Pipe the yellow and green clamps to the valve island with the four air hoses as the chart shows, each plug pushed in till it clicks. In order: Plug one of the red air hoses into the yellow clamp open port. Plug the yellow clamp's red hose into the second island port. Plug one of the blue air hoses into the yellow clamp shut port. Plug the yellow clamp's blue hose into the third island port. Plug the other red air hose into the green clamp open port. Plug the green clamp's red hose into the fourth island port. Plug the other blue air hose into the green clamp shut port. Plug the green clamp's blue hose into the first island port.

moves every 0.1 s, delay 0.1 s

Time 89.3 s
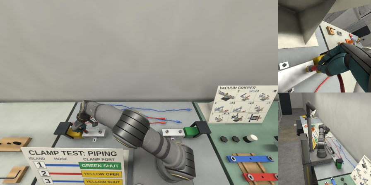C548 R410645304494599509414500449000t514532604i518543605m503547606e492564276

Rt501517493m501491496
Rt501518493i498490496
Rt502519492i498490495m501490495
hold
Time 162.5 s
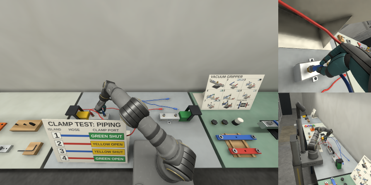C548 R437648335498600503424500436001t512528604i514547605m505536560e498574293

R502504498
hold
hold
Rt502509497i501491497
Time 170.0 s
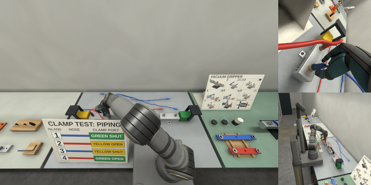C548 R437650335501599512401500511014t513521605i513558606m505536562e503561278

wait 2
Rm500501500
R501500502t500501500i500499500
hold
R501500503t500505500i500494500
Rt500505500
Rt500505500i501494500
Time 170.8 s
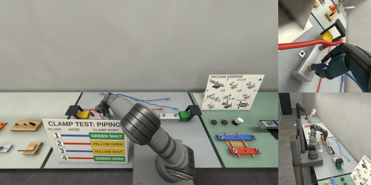C548 R437650336502599512401500511010t513523605i513555606m505537562e503561278

Rt500505500i501494500
Rt500505500
Rt500501500i500496499
Rt501515495i502483494m500500499
R501500501t503528487i506471485m500500497
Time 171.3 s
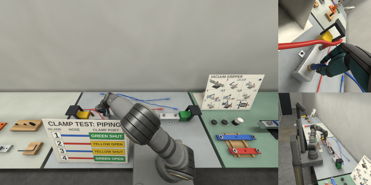C548 R437650336501599512401500511004t513527605i513551606m505537562e503561278

Rt505535481i508464478
Rm500500497
hold
R501500500m500500497
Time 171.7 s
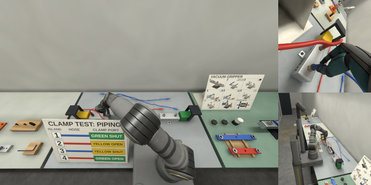C548 R437650336501599512401500511001t513529604i513548605m505537559e503561278

R501501500t504534481
R501502500
hold
R501502500m500500497
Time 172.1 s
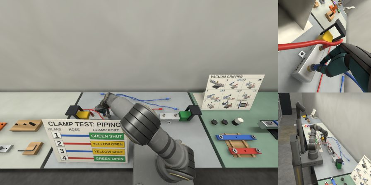C548 R437650335501599512401500511001t513530604i513548605m505538558e503561278

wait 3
Rm500500498
hold
Rt505533482i507467480m500500498
R501502500t504531484i506469482
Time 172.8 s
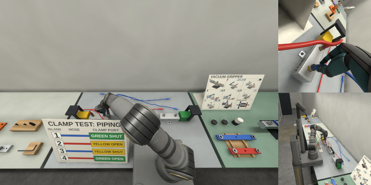C548 R436650335501599512401500511001t513530604i513547605m505538554e503561278

R501502499t504529486i506471484
R500503498t504528487i506472485
R500503498t503527487i505472485
R500503498t503527488i505473486
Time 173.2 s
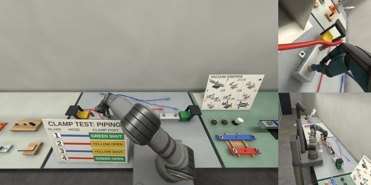C548 R436650335501599512401500511001t512529604i513547606m505538553e503561278

R500504498t504526488
Rt504526489i505474487
hold
hold
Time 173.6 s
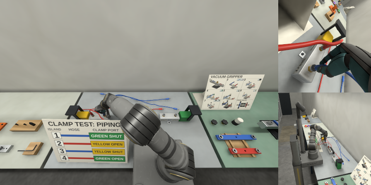C548 R436650335501599513401500511001t511529604i514547606m505538553e503561278

hold
hold
hold
hold
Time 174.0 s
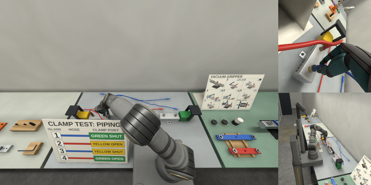C548 R436650335501599513401500511001t511528605i514546606m506538553e502561277

hold
hold
hold
hold
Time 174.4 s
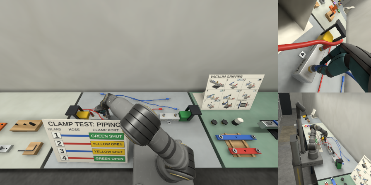C548 R436650335501599513401500511001t511528605i514546606m506538553e503561278

hold
hold
hold
R501502499t505525489i505477488
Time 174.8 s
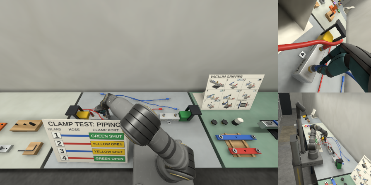C548 R436650335501599513401500511001t511528605i514546605m506538553e503561278

R501501499t504517494i503486494m500500502
Rt502502499i500501499m500499505
R500501500500500500500t502494500i498510500m500499506
R501501501502500500500t502493500i498511500m500500506
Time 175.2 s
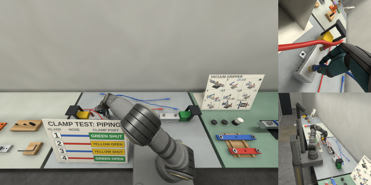C548 R436650335501599512401500511002t511528604i515547606m506538554e503561277

R501500504505500500500t502493500i498510500m499500506
R502499506t500497500i499503500
R502499507m499500505
R502500506m500500505
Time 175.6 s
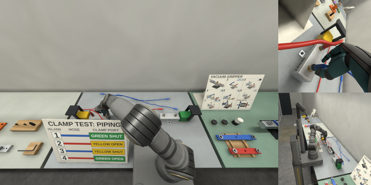C548 R436650335502599516401500511013t513521604i513558605m505537560e503560277

Rt500501500i500499500m500500505
hold
hold
hold
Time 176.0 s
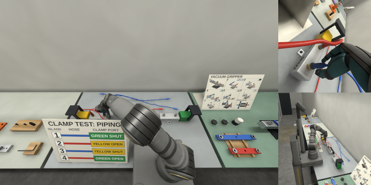C548 R437650336501599517401500511011t513522604i513557606m505535563e503561277

hold
Rm500502503
hold
hold
Rm500502502
hold
Rm500502501
Rm500501501
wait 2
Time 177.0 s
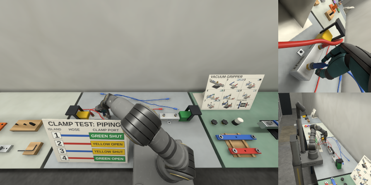C548 R437650336502599517401500511012t513522604i513557605m506537563e503561277

hold
Rm499500501
hold
R502500502500500500500
Rt500503500i500496500m500500501
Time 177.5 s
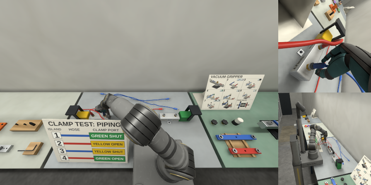C548 R437650336502599517401500511012t513522604i513557605m505537563e503561277

Rt500505500i500494500m501500500
hold
Rt500504500i501494500
Rt500504500i500499500
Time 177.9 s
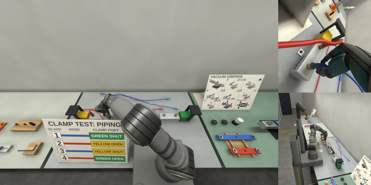C548 R437650336502598517401500511006t513526605i513552606m506537563e503560277

Rt501509498i502490497m499500499
Rt502522491i504476489m499500497
Rt504533483i507466481
Rt505534481i507466479m500500497
R501500500t504533482
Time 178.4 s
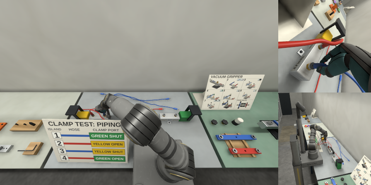C548 R437650336502598517401500511002t513529604i514549605m505538561e503561277

R501500499t504533482m500500497
R501500498i507467480
R501501497
Rt504531484i506469482m500500497
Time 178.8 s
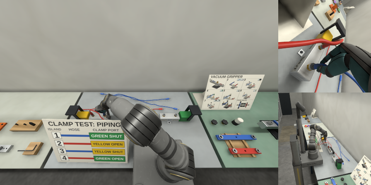C548 R437650336502598517401500511001t513529604i513549605m505538559e503560277

Rt503524489i505476488
Rt503524490i504476489
Rt504527487i505473486m500500498
Rt505531485i506470483m500500498
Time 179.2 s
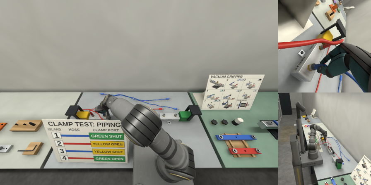C548 R437650335502598517401500511002t511529604i513548605m505538557e503560277

Rt507535481i507467479m500500498
Rt507535481i507466479m500500498
Ri507467479
Rm500500498
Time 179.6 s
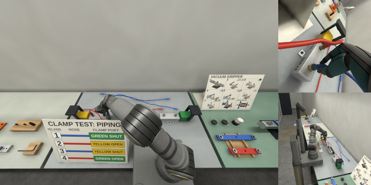C548 R437650335502598517401500511002t510529604i514547605m505539555e503560277

hold
hold
hold
hold
